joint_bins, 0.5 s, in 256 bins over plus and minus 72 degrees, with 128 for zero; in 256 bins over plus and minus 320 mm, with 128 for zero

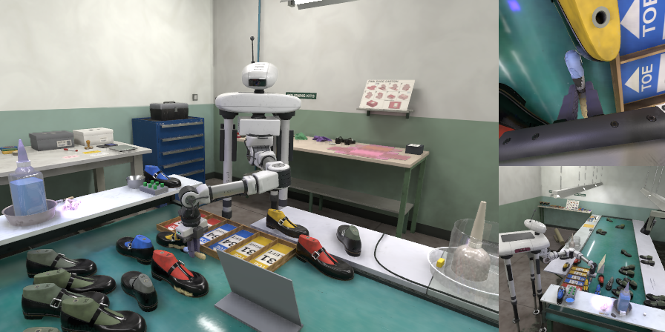R joints -12 89 96 87 89 88 60, 709 -286 731, -5 6 -100, -69 72 8, 14. Torso joints 522. Base. Camera 1774 -181 1326, -97 8 -24, 8 100 2

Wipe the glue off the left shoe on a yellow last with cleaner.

149 127 127 121 127 128 122 1 128 128 128 128
